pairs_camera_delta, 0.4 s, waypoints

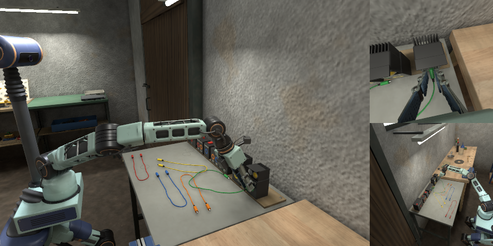R 238 236 858, 50 80 35, 41 14 -90, 22. Base. Camera 559, -3 -95 -30

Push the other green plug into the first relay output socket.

position x=-9 y=-17 z=-2 rotation rx=+0.6 ry=+0.5 rz=+0.2 | base forward=+0 left=+0 turn_left=+0.0
